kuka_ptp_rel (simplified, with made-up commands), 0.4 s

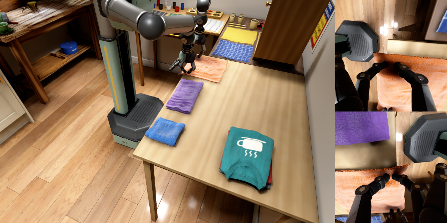R joints 92 35 -106 117 -66 -4 -9, 439 -89 819, 0 18 -98, -100 1 0, 3, tips 0 -12 144, 23 97 134, 0 9 145, -23 95 135. L joints 99 30 -113 116 -70 -1 -5, 438 121 820, 0 0 -100, 100 -1 0, 12, tips 0 16 145, 23 -103 129, 0 -14 146, -23 -103 129. Torso joints 677. Base. Camera 731 -1112 1508, -27 66 -70, 92 38 1

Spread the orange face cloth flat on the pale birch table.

R: PTP_REL {A1 0.60, A2 -0.81, A3 0.08, A4 0.12, A5 -1.05, A6 0.11, A7 1.10}
R: GRIP(13.2)
R: SET_thumb({thumb_x 0.0, thumb_y -6.5, thumb_z 0.9})
R: SET_index({index_x 0.0, index_y 1.2, index_z -1.1})
R: SET_middle({middle_x 0.0, middle_y 6.7, middle_z 1.2})
R: SET_ring({ring_x 0.0, ring_y 2.7, ring_z -1.7})
L: PTP_REL {A1 0.38, A2 0.19, A3 0.18, A4 0.75, A5 -0.18, A6 -0.37, A7 0.55}
L: GRIP(21.4)
L: SET_thumb({thumb_x 0.0, thumb_y 6.4, thumb_z -0.1})
L: SET_middle({middle_x 0.0, middle_y -6.8, middle_z 0.3})
